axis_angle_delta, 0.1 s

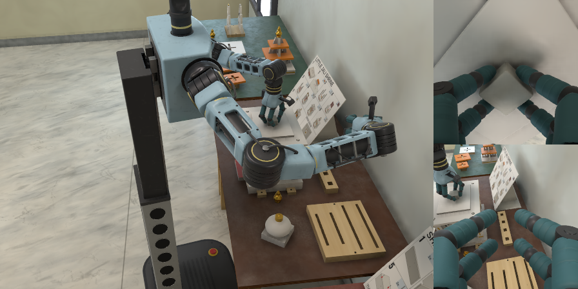R 503 -313 463, 31 85 -44, 94 -34 0, 18, tips 19 -17 131, 19 17 131, -19 17 131, -19 -17 131. L 398 96 227, 0 1 -100, -82 -58 -1, 19, tips 19 18 129, 19 -18 130, -19 -17 130, -19 17 130. Base. Camera -150 -1196 1198, 19 76 -62, 96 -26 -3

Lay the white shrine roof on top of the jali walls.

right position: 0.0 0.0 0.0; gripper: 1.7; thumb: 0.0 0.0 0.0; index: 0.0 0.0 0.0; middle: 0.0 0.0 0.0; ring: 0.0 0.0 0.0
left position: 0.0 0.0 0.2; rotation: 0.33 0.94 -0.05 0.1; gripper: 2.5; thumb: 0.0 0.4 0.0; index: 0.0 -0.5 0.0; middle: 0.0 -0.4 0.0; ring: 0.0 0.4 0.0
base: 0.0 0.0 0.0
